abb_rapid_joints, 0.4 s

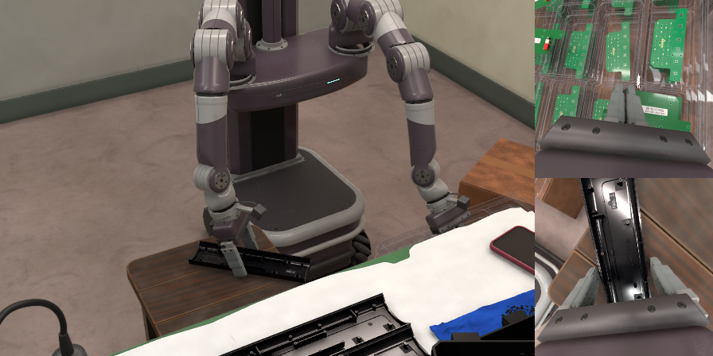R joints 32 51 28 80 46 25 59, 462 -365 440, 22 22 -95, 72 -69 0, 84. L joints -8 76 24 59 49 -22 130, 617 171 352, 58 19 -79, -3 -96 -26, 7. Torso joints 374. Camera 1667 -945 1547, -74 39 -55, 48 88 -2
T_ROB_R: MoveAbsJ [32.4,51.0,27.9,79.5,46.3,24.6,58.5], vmax, fine, tool0;
T_ROB_R: g_MoveTo 84.0;
T_ROB_L: MoveAbsJ [-8.1,76.3,24.4,59.1,48.6,-21.5,129.9], vmax, fine, tool0;
T_ROB_L: g_MoveTo 6.9;
Set_torso [373.7];

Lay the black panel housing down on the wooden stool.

T_ROB_R: MoveAbsJ [40.8,50.8,36.5,72.3,65.6,37.9,33.7], vmax, fine, tool0;
T_ROB_L: MoveAbsJ [-8.2,76.5,24.2,59.1,48.9,-21.5,129.5], vmax, fine, tool0;
T_ROB_L: g_MoveTo 0.0;
